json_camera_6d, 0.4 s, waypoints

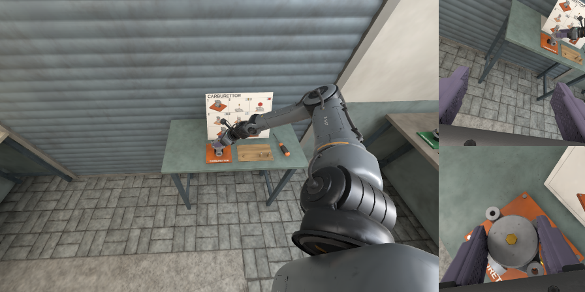R -6 -27 961, -59 24 77, 44 -71 56, 55. L -453 330 202, 12 -34 93, 95 -22 -21, 94. Base. Head -65 52. Camera 861, 0 -62 -79
{"right": {"position": [-0.006, -0.027, 0.961], "rotation": [-0.680, -0.665, -0.308, 0.439, -0.706, 0.556], "gripper": 0.055}, "left": {"position": [-0.453, 0.330, 0.202], "rotation": [-0.273, -0.915, -0.296, 0.954, -0.217, -0.207], "gripper": 0.094}, "base": [0.000, 0.000, 0.000], "head": [-1.140, 0.908]}

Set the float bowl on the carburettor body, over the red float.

{"right": {"position": [-0.006, -0.025, 0.964], "rotation": [-0.679, -0.666, -0.309, 0.439, -0.706, 0.556], "gripper": 0.070}, "left": {"position": [-0.453, 0.330, 0.202], "rotation": [-0.273, -0.915, -0.297, 0.954, -0.217, -0.207], "gripper": 0.094}, "base": [0.000, 0.000, 0.000], "head": [-1.138, 0.908]}
